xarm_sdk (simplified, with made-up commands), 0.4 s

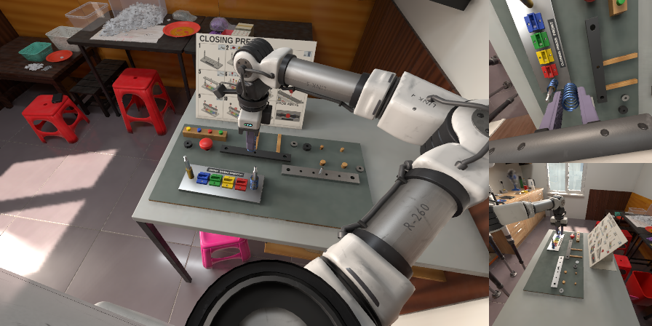R 667 130 965, 0 0 -100, 99 10 0, 25. Base. Camera 243 22 1415, 60 18 -78, 29 -96 0
arm.set_servo_cartesian([667.2, 129.7, 965.3, 179.9, 0.2, 95.8])
arm.set_gripper_position(191)
base.move(0.0, 0.0, 0.0)

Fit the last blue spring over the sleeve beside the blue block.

arm.set_servo_cartesian([628.2, 219.9, 988.4, 179.8, 0.1, 95.9])
arm.set_gripper_position(161)
base.move(0.0, 0.1, 0.0)
